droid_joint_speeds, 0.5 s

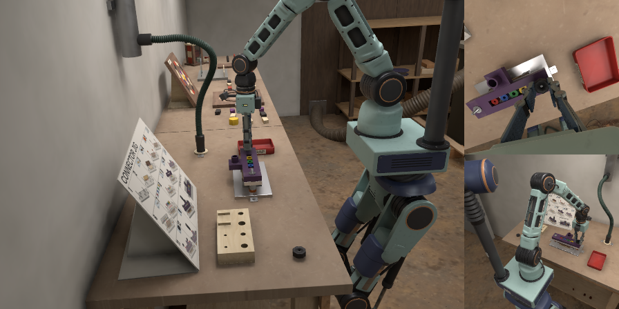R joints -6 26 -27 115 18 42 -23, 444 -122 963, 0 0 -100, -15 -99 0, 28. Torso joints 398. Base. Camera 515 1208 1503, -1 -92 -40, -100 3 -5

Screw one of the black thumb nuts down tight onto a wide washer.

[-0.37, 0.12, -0.47, 0.01, 0.35, 0.08, 1.66, 0.87, 0.001, 0.000, 0.000, 0.000]
